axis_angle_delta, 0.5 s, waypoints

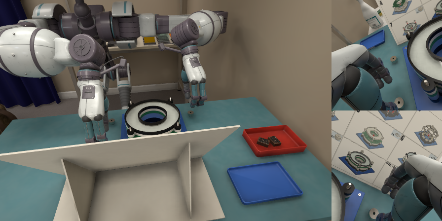R 758 158 79, 0 0 -100, 100 -2 0, 42, tips 21 27 153, 33 89 154, 9 90 154. L 580 472 79, 0 0 -100, -95 -32 0, 41, tips 22 -27 153, 33 -89 155, 9 -89 154. Base. Camera 1206 333 482, -81 5 -59, 7 100 -2

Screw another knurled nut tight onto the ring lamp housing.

right position: -0.2 0.0 -2.2; rotation: -0.24 -0.97 -0.01 0.2; gripper: 4.1; thumb: 0.0 0.0 0.0; index: 0.0 0.0 0.0; middle: 0.0 -0.1 0.0
left position: -0.1 0.1 -2.3; rotation: -0.82 0.56 -0.09 0.4; gripper: 4.1; thumb: 0.0 -0.1 0.0; index: 0.0 -0.1 -0.1; middle: 0.0 0.0 0.0
base: 0.0 0.0 0.0
